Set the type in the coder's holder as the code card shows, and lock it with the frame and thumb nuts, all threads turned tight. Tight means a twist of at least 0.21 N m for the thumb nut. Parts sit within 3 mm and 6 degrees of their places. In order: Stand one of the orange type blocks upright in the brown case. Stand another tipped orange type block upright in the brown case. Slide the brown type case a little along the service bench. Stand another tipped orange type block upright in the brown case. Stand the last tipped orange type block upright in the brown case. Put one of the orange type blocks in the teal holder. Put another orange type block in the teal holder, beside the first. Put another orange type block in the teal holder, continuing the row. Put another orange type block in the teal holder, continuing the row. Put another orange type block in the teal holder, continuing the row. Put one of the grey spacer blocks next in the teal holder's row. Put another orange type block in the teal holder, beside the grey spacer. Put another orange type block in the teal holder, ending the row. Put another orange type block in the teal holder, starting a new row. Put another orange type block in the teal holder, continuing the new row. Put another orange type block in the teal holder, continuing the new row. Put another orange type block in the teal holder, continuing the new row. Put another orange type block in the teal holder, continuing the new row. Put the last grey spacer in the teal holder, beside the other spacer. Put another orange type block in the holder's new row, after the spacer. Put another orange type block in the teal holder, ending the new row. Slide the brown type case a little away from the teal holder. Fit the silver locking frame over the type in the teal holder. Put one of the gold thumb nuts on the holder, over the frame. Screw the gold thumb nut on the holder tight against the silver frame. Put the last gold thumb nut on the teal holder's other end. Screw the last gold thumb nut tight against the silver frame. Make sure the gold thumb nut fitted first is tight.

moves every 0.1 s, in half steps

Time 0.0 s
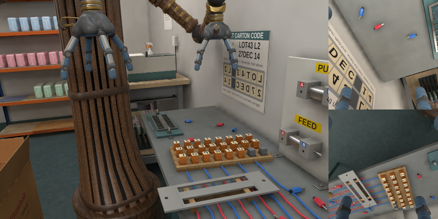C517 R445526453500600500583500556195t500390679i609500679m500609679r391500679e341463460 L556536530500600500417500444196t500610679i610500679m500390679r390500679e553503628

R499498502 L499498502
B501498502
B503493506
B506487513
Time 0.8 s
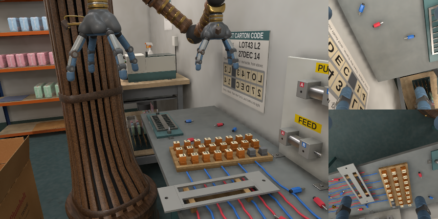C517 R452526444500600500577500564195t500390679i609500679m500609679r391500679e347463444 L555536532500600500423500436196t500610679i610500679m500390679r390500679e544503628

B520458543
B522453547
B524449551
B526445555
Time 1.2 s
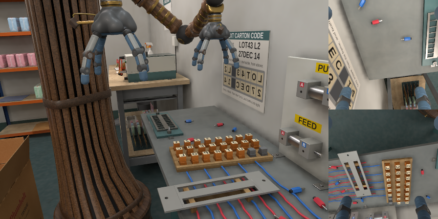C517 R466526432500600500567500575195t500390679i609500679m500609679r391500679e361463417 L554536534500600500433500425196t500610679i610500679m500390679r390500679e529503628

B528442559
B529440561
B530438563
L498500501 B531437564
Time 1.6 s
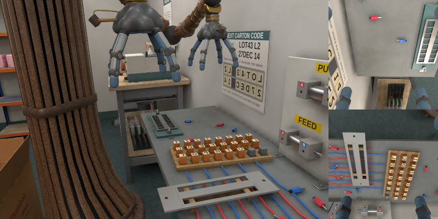C517 R485526419500600500551500586195t500390679i609500679m500609679r391500679e384463385 L552536537500600500449500414196t500610679i610500679m500390679r390500679e511503624

B531436565
B531436565
B531437564
B530439562
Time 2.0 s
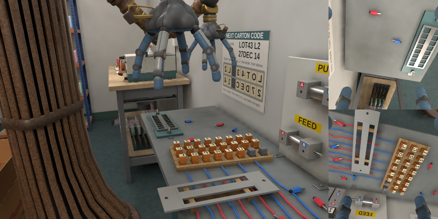C517 R507526410500600500533500594195t500390679i609500679m500609679r391500679e415463357 L550536539500600500467500406196t500610679i610500679m500390679r390500679e492503616

B528441560
B527443558
B526446554
B524450550
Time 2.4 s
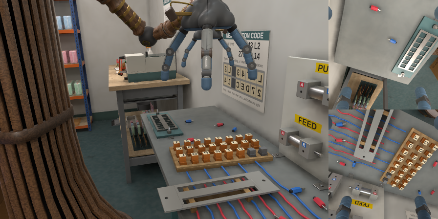C517 R527526406500600500516500599195t500390679i609500679m500609679r391500679e447463338 L548536540500600500484500401196t500610679i610500679m500390679r390500679e476503607

B521454546
B518459541
B516465535
B514471530
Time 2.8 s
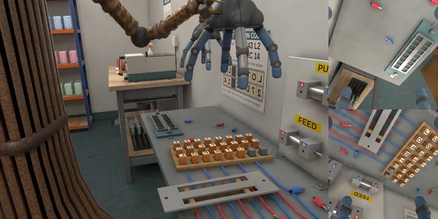C517 R542526406500600500504500600195t500390679i609500679m500609679r391500679e472463328 L546536541500600500495500400196t500610679i610500679m500390679r390500679e466503598

B511476524
B507482518
B504489511
B502495505
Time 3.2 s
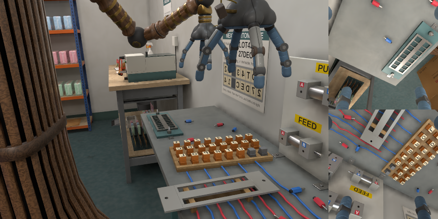C517 R548526406500600500500500600195t500390679i609500679m500609679r391500679e484463324 L545536541500600500500500400196t500610679i610500679m500390679r390500679e462503594

hold
hold
hold
hold
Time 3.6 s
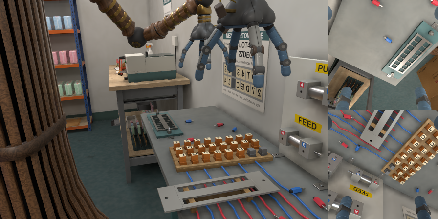C517 R547526407500600500500500600195t500390679i609500679m500609679r391500679e484463324 L545536542500600500500500400196t500610679i610500679m500390679r390500679e462503593

hold
hold
hold
hold
hold
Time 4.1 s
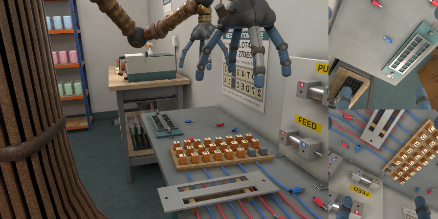C517 R547526406500600500500500600195t500390679i609500679m500609679r391500679e484463324 L545536542500600500500500400196t500610679i610500679m500390679r390500679e462503593

Ri505500498r495500498
Ri517500492r483500492
Ri520500490r480500490
Ri524500486r476500486
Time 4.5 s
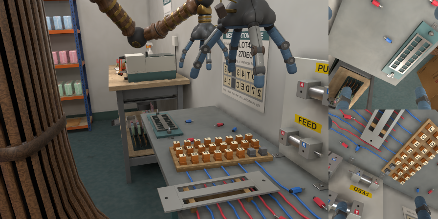C517 R548526406500600500500500600195t500390679i627500671m500609679r373500671e484463324 L545536542500600500500500400196t500610679i610500679m500390679r390500679e462503593

Ri518500488r482500488
Ri512500491r488500491
Ri508500494r492500494
hold
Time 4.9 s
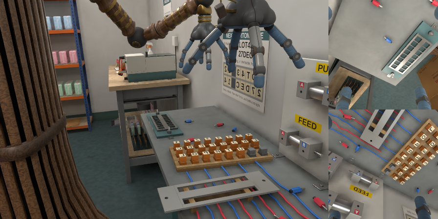C517 R548526407500600500500500600195t500390679i643500659m500609679r357500659e484463324 L545536542500600500500500400196t500610679i610500679m500390679r390500679e462503593

R498500502t500502500i504500497m500498500r496500497 L498498502
R493506516t500508500m500493500 L491498518500496500500e495488518
R488512533500498500500t500512500m500488500 L482498541500490500500e480474541
R481524561500494500500t500511500m500489500 L472498575500484500500e460450572
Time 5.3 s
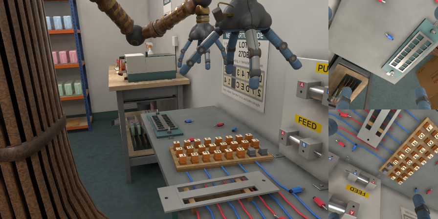C517 R546528411500600500499500600179t500401679i646500658m500599679r354500658e485464326 L543536548500600500505500400196t500610679i610500679m500390679r390500679e460501598

R474534587500492500500t500508500m500489500 L463498602500478500500e441422599
R469540601500494498500t500505500m500489500 L454498620498472500500e429402607
R467542606500494498500t500505500m500489500 L452498626498470500500e421396598
R467544606500492500500t500506500m500489500 L448498624498470500500e414428570
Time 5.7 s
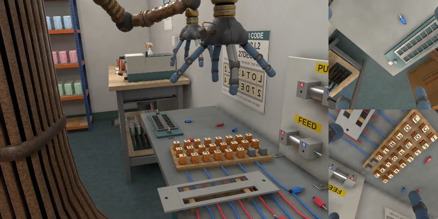C517 R540538434500600500493500600157t500409679i646500658m500586679r354500658e494470338 L533536574500600501526501403196t500610679i610500679m500390679r390500679e444482620

R469546605500492500500t500507500m500489500 L442498619498470500500e408470539
R471544597500492498500t500508500m500489500 L436496613500470502500e405494521
R472538587502492498500t500508500m500489500 L430496609500472502500e407500511
R477528565502494500500t500508500m500489500 L423498604500472500500e404498507
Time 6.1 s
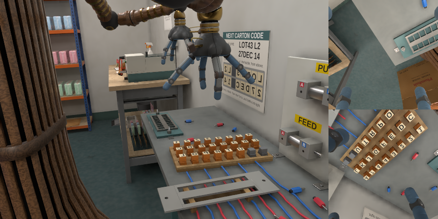C517 R534547455500600499487501599134t500419679i646500658m500573679r354500658e502477354 L519536599500600499547499412196t500610679i610500679m500390679r390500679e421478626

R484518543t500508500m500488500 L415498600502470500500e404498503
R491508520t500508500m500488500 L411496596502470502500e406498497
R496502504t500508500m500488500 L411498588502472502500e412494494
Rt500509500m500487500 L437498557502482500500e440466507
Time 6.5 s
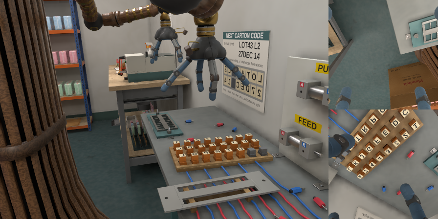C517 R533549460500600500487500599109t500429679i646500658m500558679r354500658e504479359 L500536620500600500565500424196t500610679i610500679m500390679r390500679e398478625

Rt500511500m500487500 L467498526500490500500e471438523
Rt500512500m500487500 L483496513e490412534
Rt500512500m500487500 L485498511502496500500e496382540
Rt500513500m500487500 L481498511500496500500e498374536
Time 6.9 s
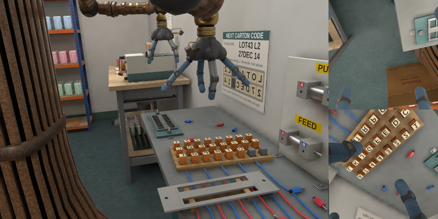C517 R533549459500600500487500599078t500444679i646500658m500542679r354500658e504479359 L497536624500600501568501427196t500610679i610500679m500390679r390500679e393458631

Rt500513499m500487499 L477494513498494500500e499410520
Rt500513499m500486499 L477494513500494500500e494442510
Rt500513500m500487500 L479496511500496500500e498450508
Rt500511500m500495500 L481498511500496500500e504450506
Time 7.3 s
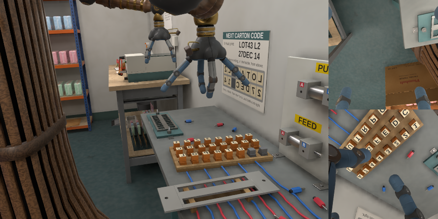C517 R533549459500600500487500599046t500461679i646500658m500527679r354500658e504479359 L492536627499600501571501430196t500610679i610500679m500390679r390500679e391442635

Rt500512500m500495500 L483496511500496500500e502444506
Rt500512500 L481498511498496498500e502446504
Rt500504500m500496499 L479498511498494500500e500448504
Rt500508495i496500503m500484492r504500503 L465496520500490500500e502424500
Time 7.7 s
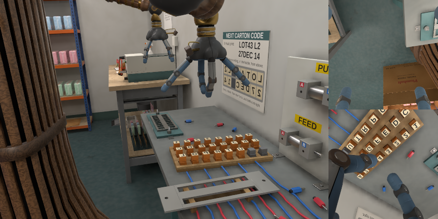C517 R533549459500600500487500599031t500472679i646500658m500523679r354500658e504479359 L488536630500600500574500433196t500610679i610500679m500390679r390500679e391430635

Rt500504500i501500500m500499500r499500500 L448496529500488500500e500396496
Rt500506498i499500501m500493497r501500501 L438494535500486500500e503388490
Rt500512494i495500504m500485491r505500504 L434498537500484500500e503400486
Rt500499501i501500499m500506502r499500499 L420498542500480500500e503398480
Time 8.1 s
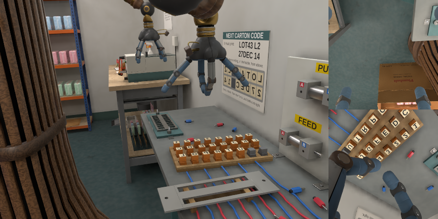C517 R533549459500600500487500599005t500484673i642500661m500509672r358500661e504479359 L475536638500600500581500442196t500610679i610500679m500390679r390500679e391407633

Rm500511505 L403496549500476500500e503394474
L393496549500474500500e504404470
Rt500498502 L394496547500474500500e503424472
L414496538500480500500e503450480
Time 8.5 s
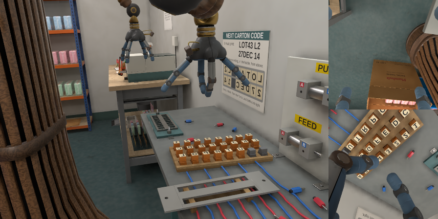C517 R533549459500600500487500599027t500476679i645500658m500523678r355500658e504479359 L452536649500600500591500459196t500610679i610500679m500390679r390500679e390386627

L441496525500486500500e504474490
L467498510e506488496
L488498501
hold
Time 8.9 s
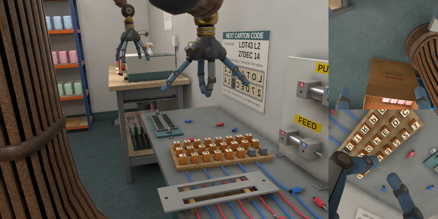C517 R533549459500600500487500599027t500477679i645500658m500523679r354500658e504479359 L447536652500600500593500463196t500610679i610500679m500390679r390500679e390381625

hold
hold
hold
R496498496 L496498496
R496496496 L494498496
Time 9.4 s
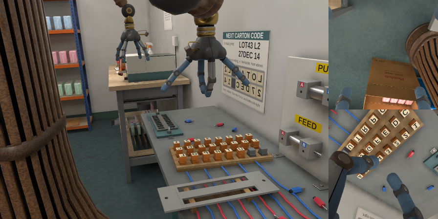C517 R533549459500600500487500599027t500477679i646500658m500523679r354500658e503479359 L447536652500600500593500463196t500610679i610500679m500390679r390500679e390381625

R496496496 L496496496
hold
hold
hold
R498504498 L498504498
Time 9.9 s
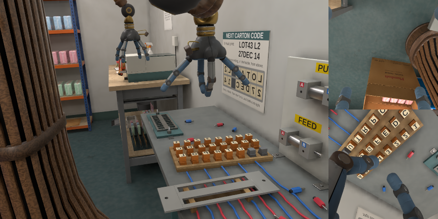C517 R533548459500600500487500599027t500477679i646500658m500523679r354500658e503479359 L447536651500600500593500463196t500610679i610500679m500390679r390500679e390381625

R498516498e502516504 L496514498e506518502
R498530498e502532502 L496530498e504534500
R498542498e502544504 L498542496e504546502
R498550498e500546504 L498550496e506552506
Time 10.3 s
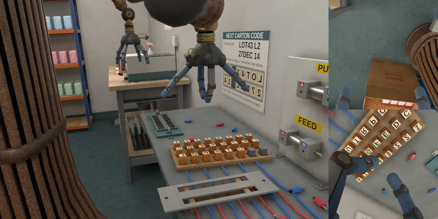C517 R533555459500600500487500599027t500477679i646500658m500523679r354500658e503485359 L447542651500600500593500463196t500610679i610500679m500390679r390500679e391387625

R496550498e500544504 L498548498e506550506
R498542498e502540502 L498540498e504546502
R498538498e502542502 L498536498e502542500
R498540498e502544504 L496538498e502546502
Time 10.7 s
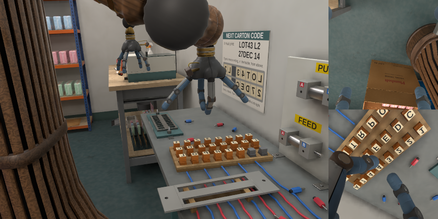C517 R533566459500600500487500599027t500477679i646500658m500523679r354500658e503495359 L447553651500600500593500463196t500610679i610500679m500390679r390500679e391397625

R498540498e502542504 L496538498e502546502
R498538498e502540504 L498538498e502544502
R498530498e504536502 L498530498e502538500
R498516498e504526502 L498516498e502524498
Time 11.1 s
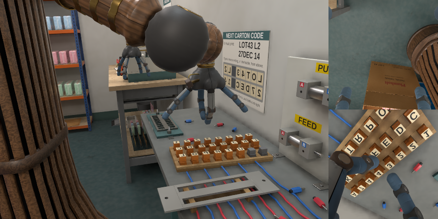C517 R533574459500600500487500599027t500477679i646500658m500523679r354500658e503504359 L447561651500600500593500463196t500610679i610500679m500390679r390500679e391406625

hold
hold
hold
hold
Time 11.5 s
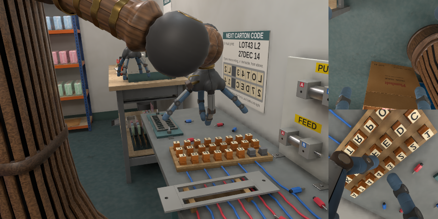C517 R533574459500600500487500599027t500477679i646500658m500523679r354500658e503505359 L446561651500600500593500463196t500610679i610500679m500390679r390500679e391407625

hold
R514514499500490500500
R532530500500482500500
R550542501500476500500
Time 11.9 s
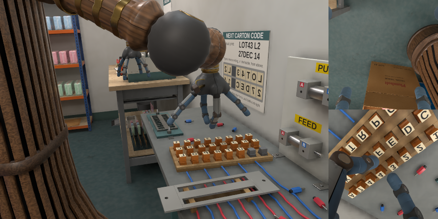C517 R538579459499600500478500597027t500477679i646500658m500523679r354500658e504505360 L447562651500600500593500463196t500610679i610500679m500390679r390500679e391407625

R558550503500472498500
R556556503502472498500
R546558502502476498500
R524556499e503512520
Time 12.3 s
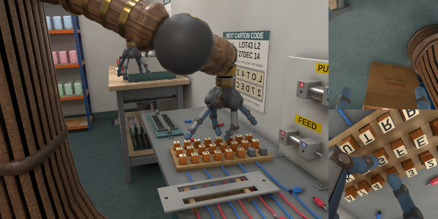C517 R549592460499600500460500591027t500477679i646500658m500523679r354500658e506505366 L447562651500600500593500463196t500610679i610500679m500390679r390500679e391407625

R506554498500496498500e497516512
R498546498e494518510
R496534498
R498518498
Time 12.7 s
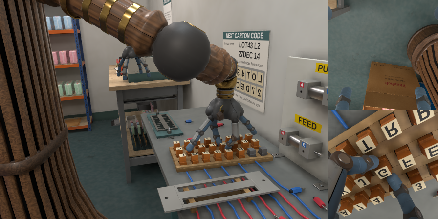C517 R549601460499600499459500591025t500477679i646500658m501521678r354500658e505508368 L447562651500600500593500463196t500610679i610500679m500390679r390500679e390407625

R498506498
hold
Rt500503500m499500501
Rt500505500m499498501
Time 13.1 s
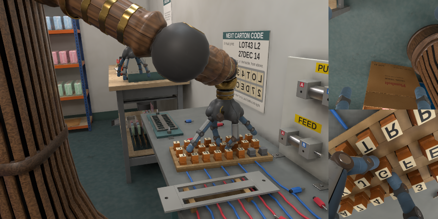C517 R549601460500600500459500591022t500478679i646500658m501520678r354500658e505509368 L447562651500600500593500463196t500610679i610500679m500390679r390500679e391407625

Rt500506500m499498501
Rt500506500m499497501
Rt500504498i499500501m499496498r501500501
Rt500509494i495500504m499487492r505500504
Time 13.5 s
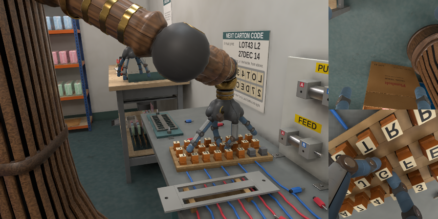C517 R549601460500600500459500591018t500482679i645500658m501519679r355500658e505509368 L447562651500600500593500463196t500610679i610500679m500390679r390500679e391407625

Rt500514490i492500506m500478486r508500506
Rt500510494i492500506m499485491r508500506
Ri492500506m499485491r508500506
R490500501t500511493i492500506m499482489r508500506
